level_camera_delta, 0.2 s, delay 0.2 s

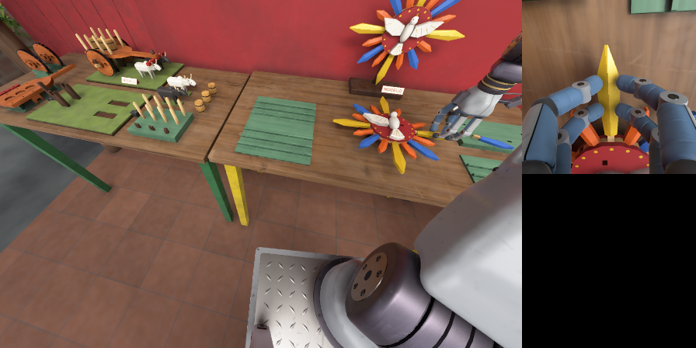R 601 398 441, 2 100 0, -25 1 -97, 14, tips 18 -14 145, 18 16 145, -18 14 145, -18 -14 146. Base. Camera 1299, 0 83 56, 100 0 0

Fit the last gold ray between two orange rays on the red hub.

R486501504500500501486t500529482i500458472m500459471r500543470 B500500500
